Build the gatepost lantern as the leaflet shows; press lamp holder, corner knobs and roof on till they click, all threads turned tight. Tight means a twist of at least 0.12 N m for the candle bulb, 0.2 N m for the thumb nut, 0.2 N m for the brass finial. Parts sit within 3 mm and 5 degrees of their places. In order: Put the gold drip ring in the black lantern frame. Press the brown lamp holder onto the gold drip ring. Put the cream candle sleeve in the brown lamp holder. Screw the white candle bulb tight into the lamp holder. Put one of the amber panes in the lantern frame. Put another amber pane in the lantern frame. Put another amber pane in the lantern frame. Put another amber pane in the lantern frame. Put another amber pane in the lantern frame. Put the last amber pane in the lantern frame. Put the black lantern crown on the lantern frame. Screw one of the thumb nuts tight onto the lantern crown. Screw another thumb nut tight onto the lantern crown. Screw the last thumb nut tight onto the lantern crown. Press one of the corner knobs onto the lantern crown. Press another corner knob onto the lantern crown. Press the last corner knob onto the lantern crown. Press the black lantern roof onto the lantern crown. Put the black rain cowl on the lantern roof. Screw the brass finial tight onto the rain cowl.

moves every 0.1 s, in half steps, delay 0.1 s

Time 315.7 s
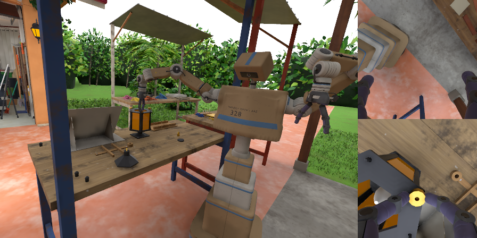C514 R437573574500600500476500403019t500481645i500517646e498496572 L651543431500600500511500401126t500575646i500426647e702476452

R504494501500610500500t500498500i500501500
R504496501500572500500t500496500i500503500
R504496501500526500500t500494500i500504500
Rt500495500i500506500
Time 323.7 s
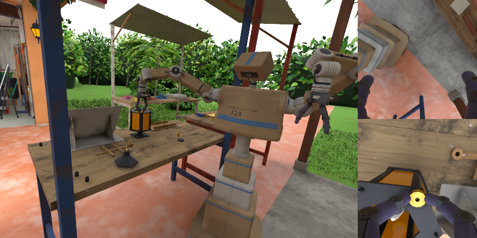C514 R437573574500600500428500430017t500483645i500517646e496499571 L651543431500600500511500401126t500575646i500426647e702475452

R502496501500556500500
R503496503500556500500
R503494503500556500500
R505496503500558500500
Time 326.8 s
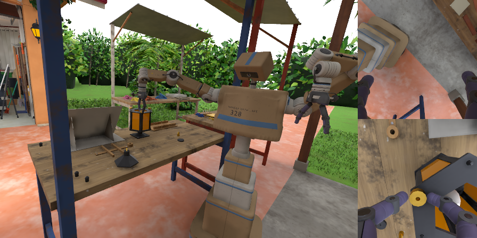C514 R437573574500600499438501578027t500478646i500521646e493507567 L651543431500600500511500401126t500575646i500426647e702475452

R504454501t500499500i500501500
R512448489500494500500
R520458472500484500500i500501501
R532488457500462500500e522452519
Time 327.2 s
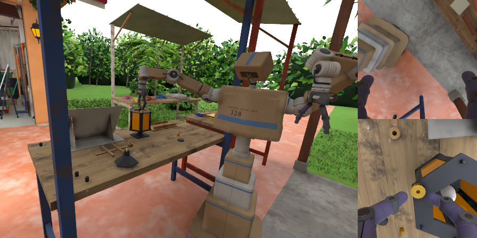C514 R438566573500600499436501577028t500477646i500522646e494503564 L651543431500600500511500401126t500575646i500426647e702475452

R540516440500434500500e534442553
R542536431500414500500e530462550
R545546428500406500500
R542554431500406500500
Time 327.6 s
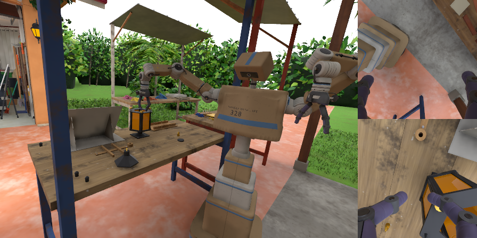C514 R445569562500600500409500542029t500477646i500523647e500494572 L651543432500600500511500401126t500575646i500426647e702475452

R542560431498402501500
R540564438498402499500
R535568445498404499500
R530570455498410501500
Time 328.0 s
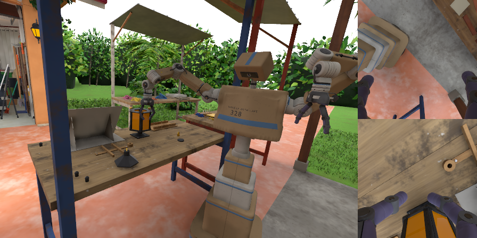C514 R453583547500600501405500470029t500477646i500523647e499495574 L651543431500600500511500401126t500575646i500426647e702475452

R526570464498416501500
R518562475498428501500
R514552484500440500500
R510538491500456500500
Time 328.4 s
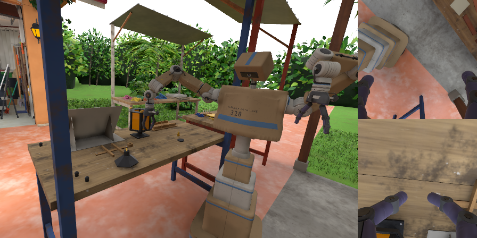C514 R458598538500600500440500420029t500477646i500523647e496499570 L651543431500600500511500401126t500575646i500426647e702475452

R507528494498470501500
R504514499498484501500
R504504501
hold
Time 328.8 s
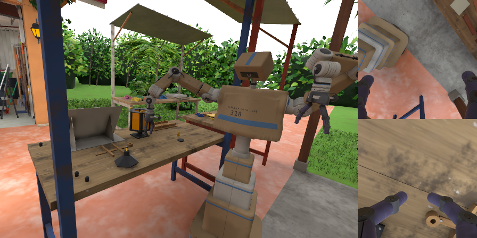C514 R459605537500600500462500408029t500477646i500523647e495502567 L651543431500600500511500401126t500575646i500426647e702475452

R502496499500500500500
hold
R502496501
hold
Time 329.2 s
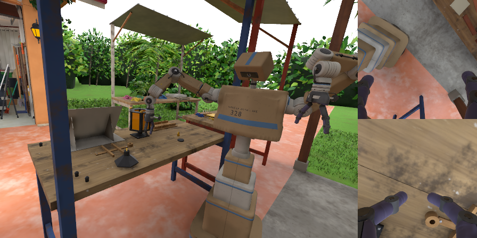C514 R459605537500600500462500407029t500477646i500523647e495502567 L651543431500600500511500401126t500575646i500426647e702475452

hold
hold
R502496501
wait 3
B503500500
R502496501 B507499500
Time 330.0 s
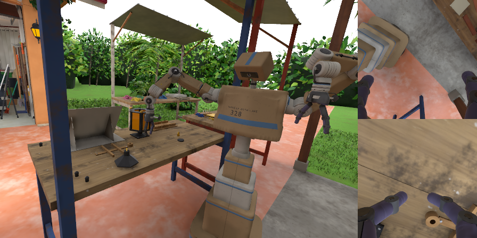C514 R459605537500600500462500407029t500477646i500523647e495502567 L651543431500600500511500401126t500575646i500426647e702475452

B511499500
B515498500
B519498500
B524497500
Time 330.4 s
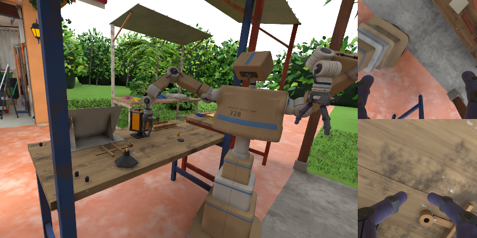C514 R456605532500600500462500407029t500477646i500523647e492502563 L648543427500600500511500401126t500575646i500426647e699475448

B527497499
B531496499
B533496500
B537496500
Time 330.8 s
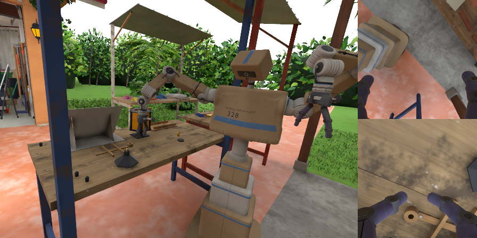C514 R449605523500600500462500407029t500477646i500523647e486502554 L640543417500600500511500401126t500575646i500426647e693475438

B539496500
B542495500
B544495499
B545495499
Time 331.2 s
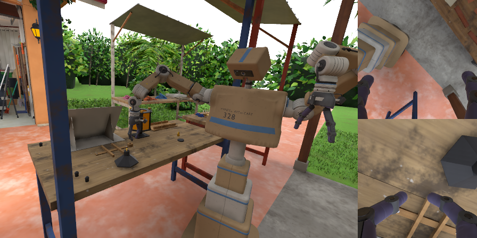C514 R439605508500600500462500407029t500477646i500523647e476502540 L630543402500600500511500401126t500575646i500426647e683475424

B548494500
B548494500
B549494499
B550495499
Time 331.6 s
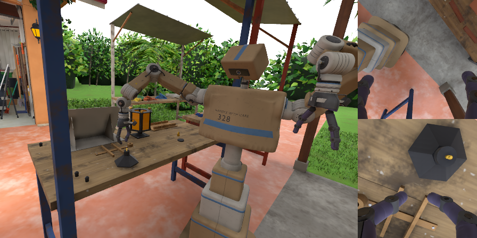C514 R427605492500600500462500408029t500477646i500523647e464502524 L618543385500600500511500401126t500575646i500426647e671475408

B549495500
B549494500
B548494500
B547495499
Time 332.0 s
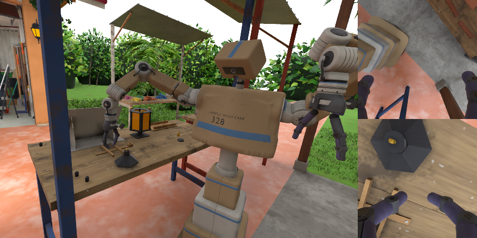C514 R414605474500600500462500408029t500477646i500523647e452502506 L606543368500600500511500401126t500575646i500426647e659475390

B545495499
B543495500
R502496501 B540495500
B539496500
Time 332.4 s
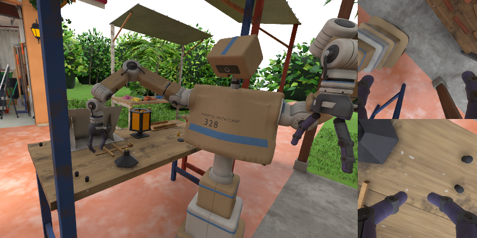C514 R403605459500600500462500408029t500477646i500523647e441502491 L595543352500600500511500401126t500575646i500426647e647475374

B536496500
B531496499
B528497499
B525497500
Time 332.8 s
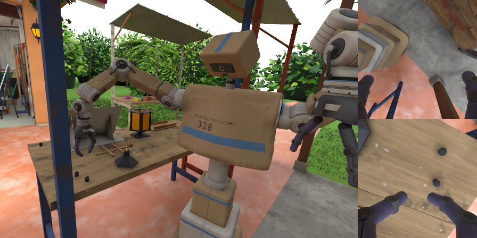C514 R395605447500600500461500408029t500477646i500523647e432502478 L586543340500600500511500401126t500575646i500426647e638475361

B520497500
B517498500
B513499500
B508499500
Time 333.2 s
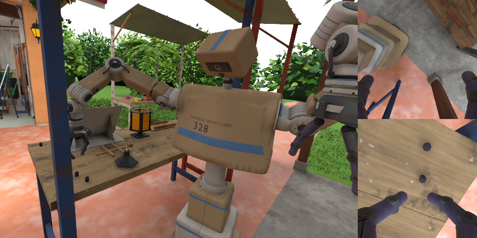C514 R390605440500600500461500408029t500477646i500523647e426502471 L581543333500600500511500401126t500575646i500426647e633475354

B504500500
hold
hold
hold
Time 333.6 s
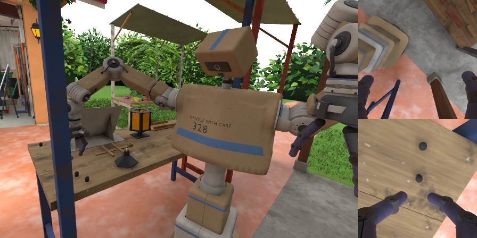C514 R389605439500600500461500408029t500477646i500523647e425502469 L580543332500600500511500401126t500575646i500426647e632475352

hold
R503514497500488500500
R505532495500476500500
R506540498500478500500
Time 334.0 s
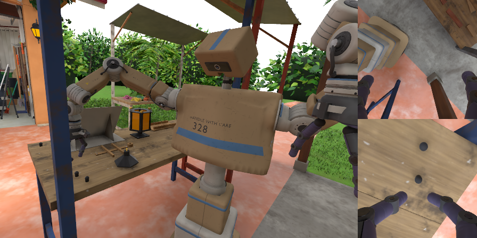C514 R389608438500600500467500406029t500477646i500523647e425502468 L580543332500600500511500401126t500575646i500426647e631475351

R504538501498486501500
R502528501498492501500
R502520501
R504508501
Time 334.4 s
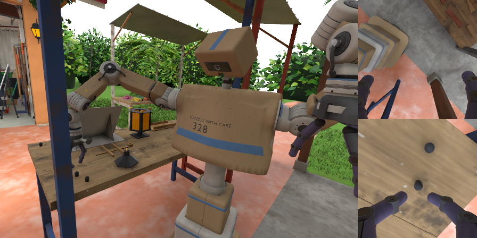C514 R389616438501600500477500403029t500477646i500523647e423507465 L580543332500600500511500401126t500575646i500426647e631475351

R504500501
hold
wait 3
R502496499
hold
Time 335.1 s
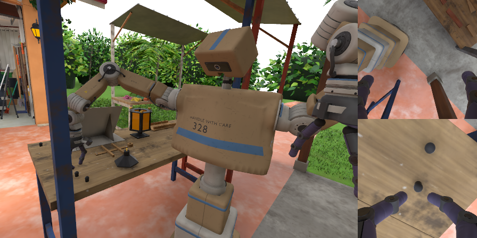C514 R389617438500600500477500403029t500477646i500523647e422508465 L580543332500600500511500401126t500575646i500426647e631475351

hold
hold
R500512500501500502500
R500528500
R502536501
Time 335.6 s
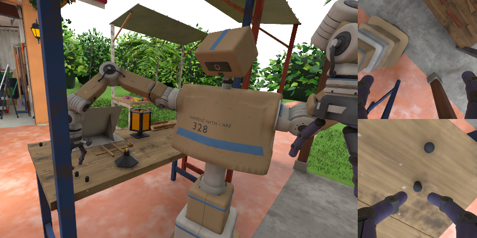C514 R389618437500600500477500403029t500477646i500523647e422509465 L580543332500600500511500401126t500575646i500426647e631475351

R502534501
R502528501
R502516501
R502506501
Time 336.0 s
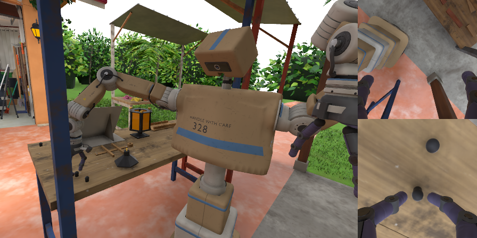C514 R389626438500600500477500403029t500477646i500523647e420514462 L580543332500600500511500401126t500575646i500426647e631475351

hold
hold
hold
Rt500504501i500494500
hold
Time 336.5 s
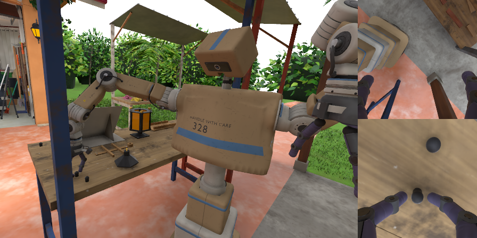C514 R389627438500600500477500403029t500477646i500522647e420515462 L580543332500600500511500401126t500575646i500426647e631475351

Rt500505500i500494500
Rt500506500i500494500
Rt500506500i500494500
Rt500501499i500498499
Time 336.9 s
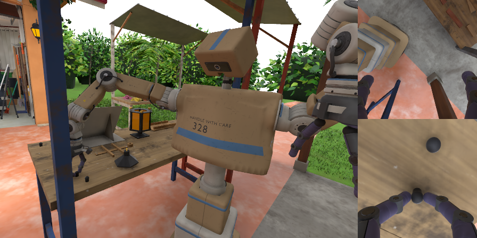C514 R389627438500600500477500403016t500483647i500516647e420515462 L580543332500600500511500401126t500575646i500426647e631475351

Rt500504498i500493497
Rt500506497i500490496
Ri500491497
R502492501
R502480501
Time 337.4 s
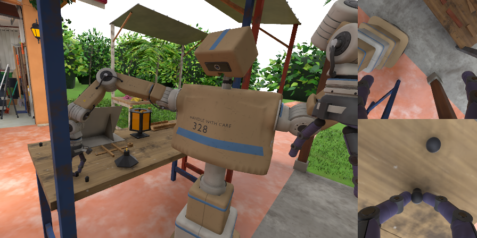C514 R389627438500600500477500403014t500484646i500515647e420515462 L580543332500600500511500401126t500575646i500426647e631475351

R503460503
R504438514500502500500
R504420530
R503412551e524444545
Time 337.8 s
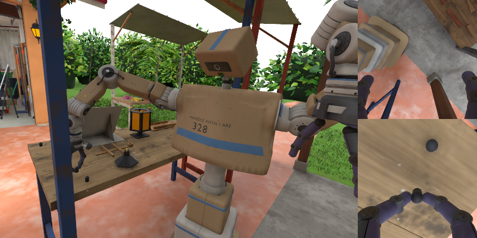C514 R389620439500600500476500403014t500484646i500515647e422510466 L580543331500600500511500401126t500575646i500426647e631475351

R504414569502502499500
R503416584502504499500
R503422590502504499500
R504424594502504499500
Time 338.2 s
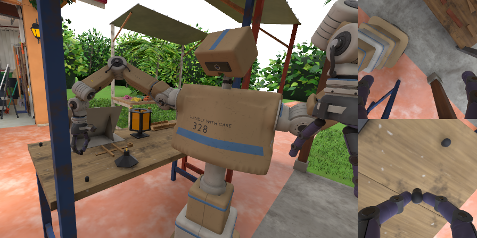C514 R389602452499600499475499403014t500484646i500515647e428499479 L580543332500600500511500401126t500575646i500426647e631475351

R504426596502504499500
R504428594502504499500
R504426594e541458516
R502430588502502499500
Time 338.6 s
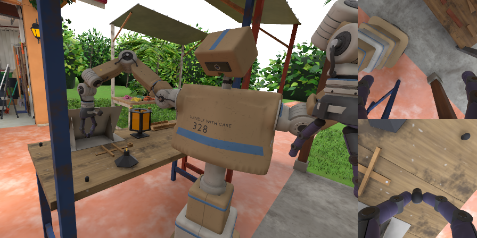C514 R389587472499600499472499404014t500484646i500515647e438490489 L580543332500600500511500401126t500575646i500426647e631475351

R502438580502504499500
R503450565
R503456553
R504466540
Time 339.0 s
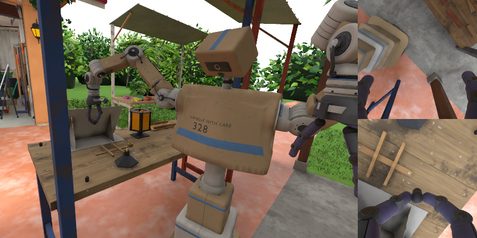C514 R388574489499600500470500405014t500484646i500515647e445483492 L580543332500600500511500401126t500575646i500426647e631475351

R504474530502502499500
R503484518
R502492508
hold
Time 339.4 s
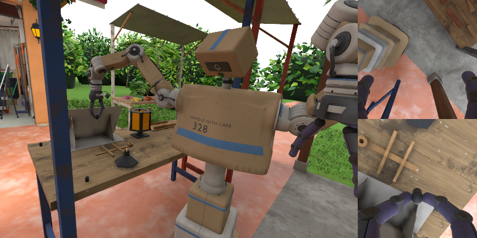C514 R388569496500600500469500405014t500484646i500515647e446482492 L580543332500600500511500401126t500575646i500426647e631475351

hold
hold
hold
B498498495
R502496501 B491492482
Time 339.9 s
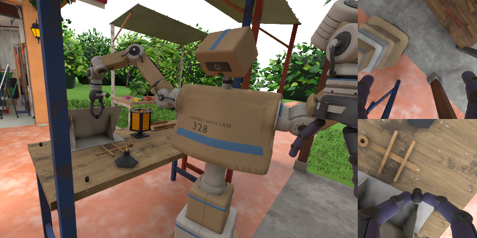C514 R389569496500600501469501405014t500484646i500515647e446482492 L580543332500600500510500401126t500575646i500426647e631475351

B482485465
B475479449
B471476441
B470476442
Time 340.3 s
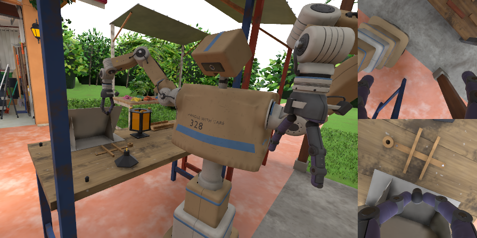C514 R395569526500600501458501409014t500484646i500515647e451482511 L566543341500600500499500400126t500575646i500426647e622475354

B473478447
B481485462
B489491478
hold
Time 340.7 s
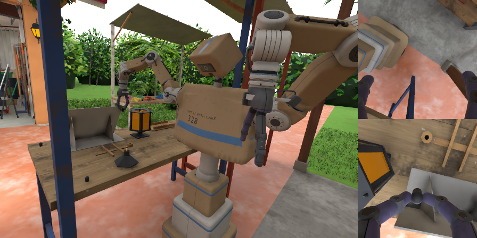C514 R407569560500600500446500416014t500484646i500515647e461481540 L551543353500600500485500401126t500575646i500426647e606476358

hold
hold
hold
hold
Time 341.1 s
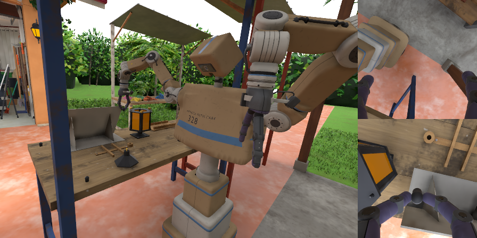C514 R407569560500600501445501416014t500484646i500515647e462482542 L550543352500600500485500401126t500575646i500426647e605475359

hold
hold
hold
hold
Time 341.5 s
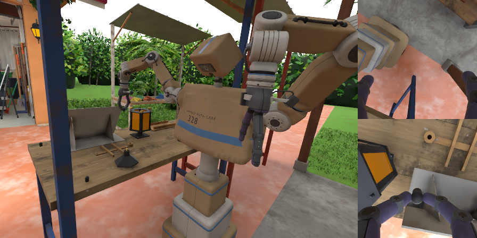C514 R407569561500600501446501416014t500484646i500515647e462482542 L550543353500600500485500401126t500575646i500426647e605475359

R508486516
R513474534
R517460551
R520454563500502500500
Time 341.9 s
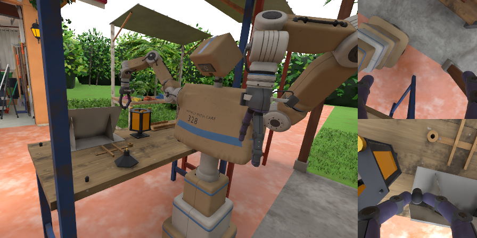C514 R409566566500600501446500416014t500484646i500515647e463481542 L550543353500600500485500401126t500575646i500426647e605475359

R521460565
R518474560
R515496548
R512514532
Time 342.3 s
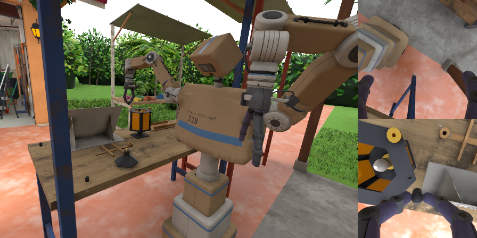C514 R412559579500600500445500417014t500484646i500515647e462482542 L550543353500600500485500401126t500575646i500426647e605475359

R508520516
R506520507
R504510501
hold
